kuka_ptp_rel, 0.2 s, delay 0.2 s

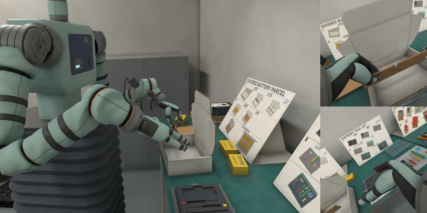R joints -3 29 10 129 74 -83 99, 410 -250 226, 27 84 -47, 81 -47 -36, 81, tips 13 -10 103, 18 89 104, 3 90 105. L joints -3 16 -18 127 33 -86 78, 386 143 116, 11 -45 -88, -95 -30 3, 0, tips 13 -32 104, 18 -44 105, 4 -45 105. Torso joints 327. Base. Camera 480 -882 463, -14 96 -25, 99 14 -4

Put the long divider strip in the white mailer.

R: PTP_REL {A1 0.00, A2 0.01, A3 0.03, A4 -0.06, A5 0.05, A6 0.03, A7 -0.06}
L: PTP_REL {A1 0.14, A2 -0.18, A3 -0.15, A4 -0.36, A5 -0.30, A6 0.20, A7 -0.02}
